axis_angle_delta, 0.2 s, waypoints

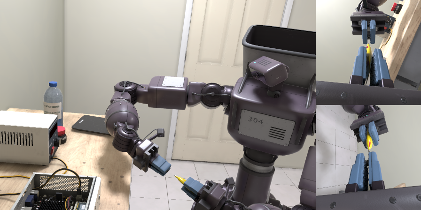R 613 -251 1004, 13 96 -27, 35 21 91, 6. L 623 -163 983, -13 -96 25, -17 -23 -96, 10. Camera 1403 36 1516, -87 -37 -34, -42 90 10

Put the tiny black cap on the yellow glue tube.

right position: 0.0 0.7 -0.2; rotation: 0.66 -0.73 0.14 1.5; gripper: 0.6
left position: 0.0 0.0 -0.1; rotation: -0.30 0.93 0.19 0.1; gripper: 1.0
